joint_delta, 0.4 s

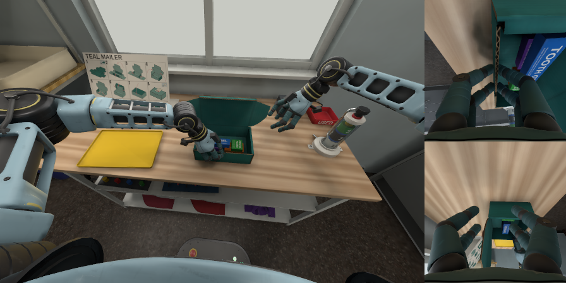R joints 104 45 -109 74 -55 72 21, 572 -204 136, 3 43 -90, -100 -1 -4, 52, tips 18 -34 131, 19 34 131, -19 34 131, -19 -35 131. L joints 97 38 -108 110 -85 50 68, 446 21 56, 8 -42 -90, 100 0 9, 0, tips 19 5 130, 19 -7 130, -19 -6 130, -19 7 130. Torso joints 605. Base. Head 6 50. Camera 130 7 520, 63 6 -77, 10 -100 0

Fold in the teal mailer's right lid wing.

R541553466667444399593499t500500500i500500500m500500500r500500500 L498499499499497497501500t500478486i500533478m500533476r500469477 B500500500
